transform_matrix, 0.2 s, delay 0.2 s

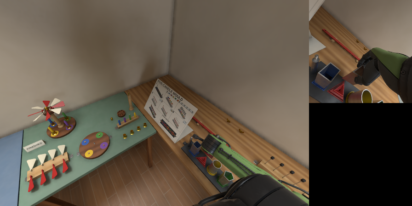R 324 -471 919, -4 -10 -99, 31 -95 8, 31, tips 15 22 124, 24 66 125, 6 69 125, -10 43 56. Base. Camera 127 -31 1606, 67 -27 -69, -37 -93 0
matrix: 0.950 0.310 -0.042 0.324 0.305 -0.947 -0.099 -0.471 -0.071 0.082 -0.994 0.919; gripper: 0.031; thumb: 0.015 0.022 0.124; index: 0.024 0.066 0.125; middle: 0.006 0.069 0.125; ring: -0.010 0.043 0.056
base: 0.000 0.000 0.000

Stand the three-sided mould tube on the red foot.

matrix: 0.972 0.222 -0.076 0.318 0.221 -0.975 -0.020 -0.435 -0.078 0.002 -0.997 0.909; gripper: 0.016; thumb: 0.017 0.041 0.119; index: 0.022 0.056 0.122; middle: 0.006 0.060 0.122; ring: -0.010 0.042 0.056
